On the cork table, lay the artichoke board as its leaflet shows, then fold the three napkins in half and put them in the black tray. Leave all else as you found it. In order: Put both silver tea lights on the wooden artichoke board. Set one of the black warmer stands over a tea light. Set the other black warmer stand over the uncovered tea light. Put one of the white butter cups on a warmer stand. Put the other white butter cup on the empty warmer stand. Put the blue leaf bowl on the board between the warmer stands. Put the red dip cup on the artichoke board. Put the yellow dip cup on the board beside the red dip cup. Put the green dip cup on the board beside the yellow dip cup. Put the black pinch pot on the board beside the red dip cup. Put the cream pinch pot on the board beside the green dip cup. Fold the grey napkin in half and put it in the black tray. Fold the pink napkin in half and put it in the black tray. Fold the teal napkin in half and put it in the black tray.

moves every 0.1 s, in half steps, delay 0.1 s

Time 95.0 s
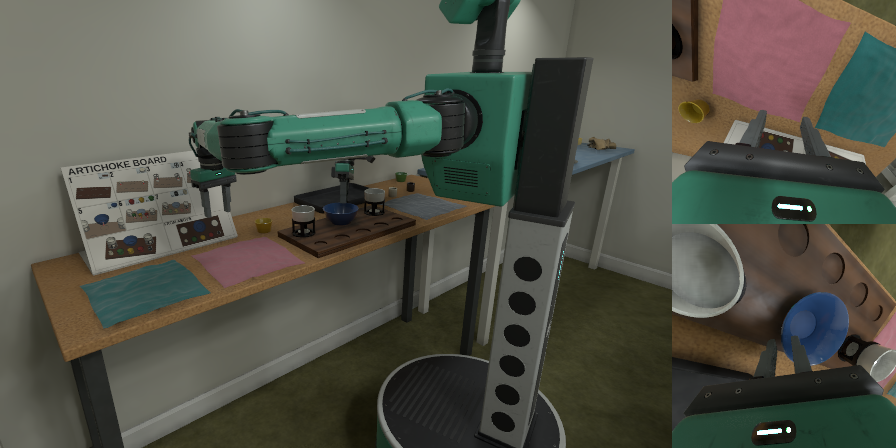C520 R506609606495595469481468407022e587552674 L418596534500600500432500427051e459533450

R529428544 L514502522500502500504
R553452556500502500500 L514502526
R571478564 L516502528500502500503
R581496568502506498500 L517502532
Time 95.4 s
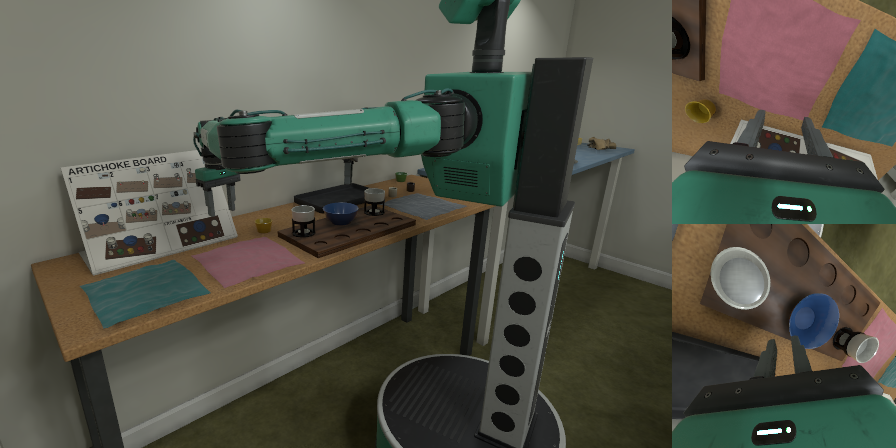C520 R512595614495595469481468407022e595545679 L420596538500600500431500428055e458533453

R582500570502510498507 L517502534
R581502568504514497500e599484515 L518504538
R581502568505514495504e599480511 L520504539500502502504
R581502568505516495500e598478505 L520504539
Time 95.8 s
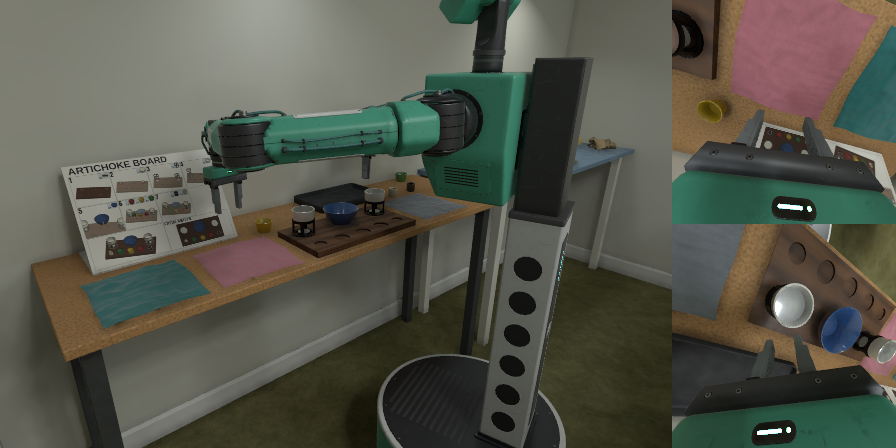C520 R528595629494595471474470408029e617543684 L424597546500600499431500428058e457534458

R581502568505518495506 L520504537502502500500
R581502568507518495500 L518504540502502500500
R581502566507518495505 L518504540500502500505
R581502568507520495500 L518506540500502500500
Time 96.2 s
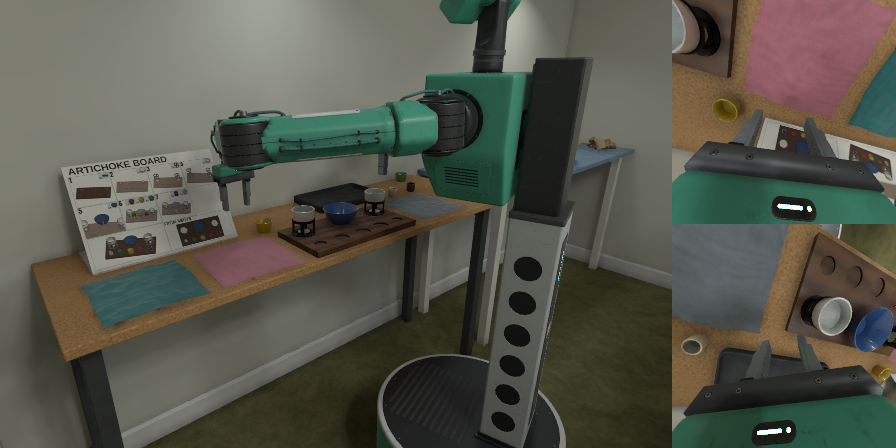C520 R545595644493597475462475411039e638539684 L427598554500600500430500429062e455535465

R581500568509522495505 L520506539500502500500e494496541
R581500568509522495500 L520504537500502500500
R581500568509522495505 L520504537500502500504
R581502568507522495500 L520506537
